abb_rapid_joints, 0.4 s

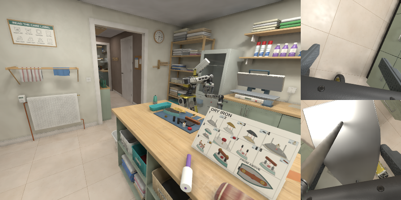R joints 97 44 -79 101 98 -104 88, 439 -191 1080, 0 0 -100, -50 -86 0, 104. L joints 8 22 -13 100 -145 80 -150, 445 195 763, 29 -30 -91, 19 -91 36, 110. Torso joints 429. Base. Camera 1443 -1696 1440, -82 50 -29, 51 86 4
T_ROB_R: MoveAbsJ [97.1,44.3,-79.3,100.6,98.2,-104.3,88.2], vmax, fine, tool0;
T_ROB_R: g_MoveTo 103.7;
T_ROB_L: MoveAbsJ [8.0,21.7,-13.0,99.9,-144.6,80.5,-149.6], vmax, fine, tool0;
T_ROB_L: g_MoveTo 110.0;
Set_torso [428.6];
Set_base [0.0,0.0,0.0];

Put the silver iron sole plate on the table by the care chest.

T_ROB_R: MoveAbsJ [97.4,44.2,-79.1,100.5,98.4,-104.6,88.3], vmax, fine, tool0;
T_ROB_R: g_MoveTo 88.0;
Set_base [97.3,0.0,0.0];
